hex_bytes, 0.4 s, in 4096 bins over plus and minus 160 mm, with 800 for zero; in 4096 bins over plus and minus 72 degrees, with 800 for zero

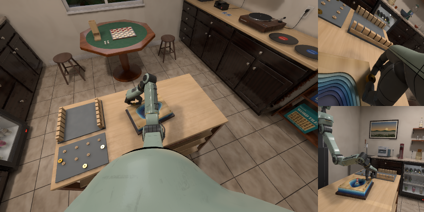R -190 731 555, -4 100 0, -100 -4 -1, 9, tips 23 36 129, 24 74 130, 8 55 76, -13 52 68. Base. Camera 796, 0 80 59, 100 0 0

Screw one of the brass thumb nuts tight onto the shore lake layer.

801802811800800800FFF800800800800800800800800800800800800800800800
